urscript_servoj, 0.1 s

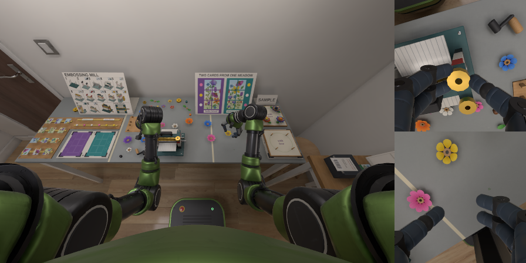R joints 5 10 115 35 -101 133, 524 -197 132, 0 0 -100, -55 -84 0, 38, tips 0 -28 146, 12 27 147, -12 28 147. L joints -5 8 122 -42 -111 -128, 481 256 153, 0 0 -100, 34 94 0, 19, tips 0 18 145, 12 -17 147, -12 -18 146. Torso joints 608. Base. Head 0 57. Camera 103 0 800, 54 0 -84, 0 -100 0
servoj([0.0857, 0.1796, 2.0138, 0.6119, -1.7683, 2.3217]) # right
rq_move(177) # right
set_thumb([0.000, -0.028, 0.146]) # right
set_index([0.012, 0.027, 0.147]) # right
set_middle([-0.012, 0.028, 0.147]) # right
servoj([-0.0817, 0.1393, 2.1364, -0.7267, -1.9425, -2.2279]) # left
rq_move(218) # left
set_thumb([0.000, 0.018, 0.145]) # left
set_index([0.012, -0.017, 0.147]) # left
set_middle([-0.012, -0.018, 0.146]) # left
set_torso([0.608])
set_base([0.000, 0.000, 0.0000])
set_head([-0.0001, 1.0002])

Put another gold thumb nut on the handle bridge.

set_thumb([0.000, -0.028, 0.145]) # right
set_index([0.012, 0.028, 0.147]) # right
set_middle([-0.012, 0.027, 0.147]) # right
servoj([-0.0838, 0.1412, 2.1222, -0.7261, -1.9419, -2.2244]) # left
rq_move(248) # left
set_thumb([0.000, 0.012, 0.144]) # left
set_index([0.012, -0.012, 0.145]) # left
set_middle([-0.012, -0.013, 0.145]) # left
set_base([0.000, 0.000, -0.0003])
